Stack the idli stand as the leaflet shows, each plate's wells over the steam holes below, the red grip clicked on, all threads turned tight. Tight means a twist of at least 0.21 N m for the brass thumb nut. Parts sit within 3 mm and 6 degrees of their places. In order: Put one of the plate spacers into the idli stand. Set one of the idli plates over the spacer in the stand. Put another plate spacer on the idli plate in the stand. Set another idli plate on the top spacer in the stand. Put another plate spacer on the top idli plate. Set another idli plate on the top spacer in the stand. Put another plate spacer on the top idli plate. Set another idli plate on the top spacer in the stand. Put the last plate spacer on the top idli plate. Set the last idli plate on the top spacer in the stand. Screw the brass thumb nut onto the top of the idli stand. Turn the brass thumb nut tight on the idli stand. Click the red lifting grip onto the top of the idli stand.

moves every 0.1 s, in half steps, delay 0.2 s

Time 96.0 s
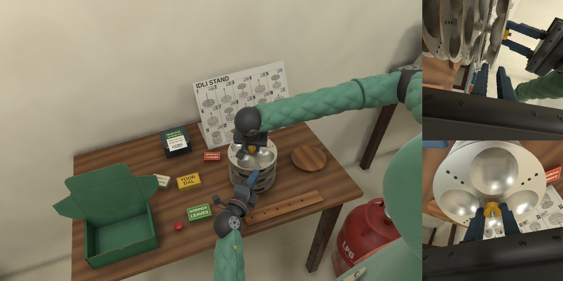C545 R517705439510593535404501526028e636643435 L518708412548500588500400501016e493739241

R499498496500538500500
R499498496500538500500
R499498496500534500500
R499498496500526500512
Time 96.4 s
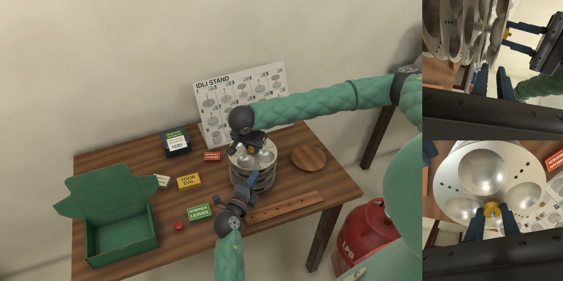C545 R518705439519593531414500551028e632645436 L518708412548500588500400501016e493739241

R499498496500514500500
hold
R499498498500502500500
hold
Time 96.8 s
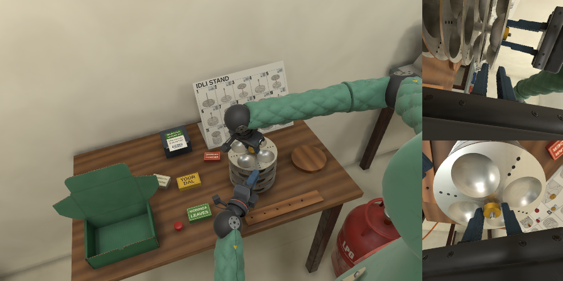C545 R518705438524593528423501564040e629647435 L519708412548500588500400501016e493739241

R500496497497496503500
R499498496491490505500
R499498496487482509500
R499498496481476511500
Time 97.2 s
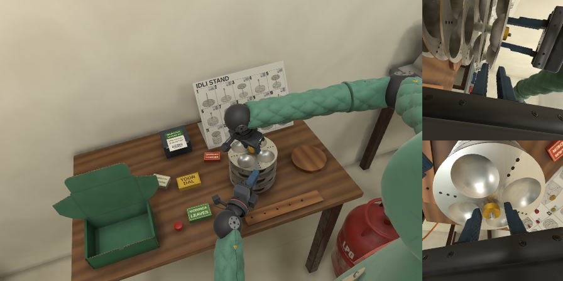C545 R517705439522594526422501563040e630647435 L518708412548500588500400501016e493739241

R499496496476474515500
R496496495475472514500
R498496494475472514500
R496496495478474514500
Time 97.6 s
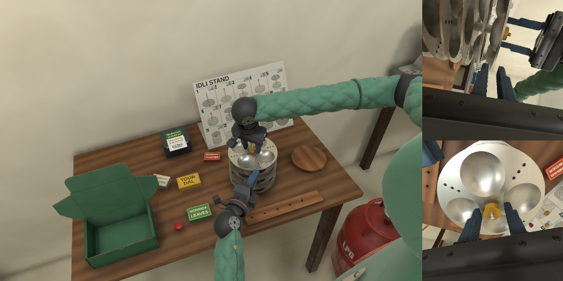C545 R517705438511598515413502549040e636646434 L519708412548500588500400501016e493739241

R499496496483480511500
R499496496490484506500
R499496496494480502500
R500496497498472501500
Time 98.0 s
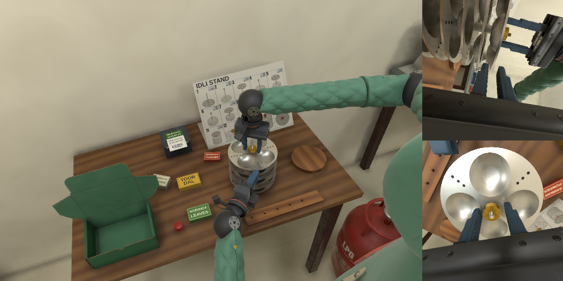C545 R517705438501600501405500532040e642646433 L519708412548501588500400501016e493739241

R500498497500458500500
R500498497500440500500
R499496498500426500500e494482508 L504496505
R500496497500414500500 L509496513
